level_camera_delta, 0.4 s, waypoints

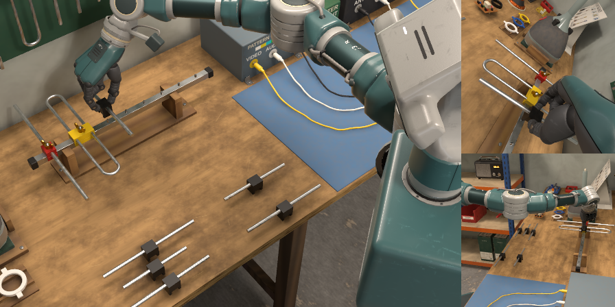R -262 957 970, 0 100 0, -78 -1 -63, 7, tips 15 32 124, 15 64 125, 7 45 63, -10 42 56, -22 42 51. Base. Camera 1086, 0 76 65, 100 0 0

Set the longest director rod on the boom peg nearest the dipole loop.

R500508500500502500493t501512496i502487496m500500500r500499501l500500500 B500500500
